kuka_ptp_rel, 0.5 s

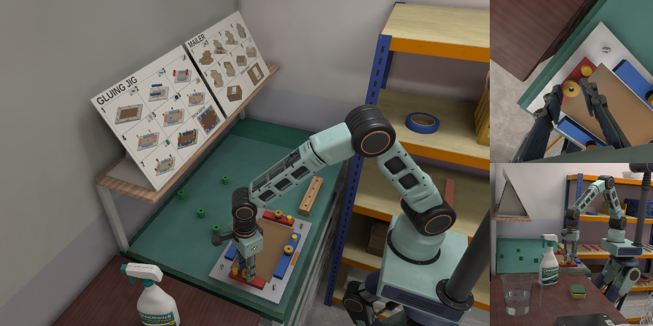R joints -32 33 -5 100 4 47 150, 475 242 85, 1 0 -100, 83 -56 0, 35. Torso joints 367. Base. Camera 186 829 1010, 34 -71 -62, -91 -41 -3

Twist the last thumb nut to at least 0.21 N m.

PTP_REL {A1 9.34, A2 -0.20, A3 12.51, A4 0.18, A5 -9.58, A6 0.25, A7 -50.25}
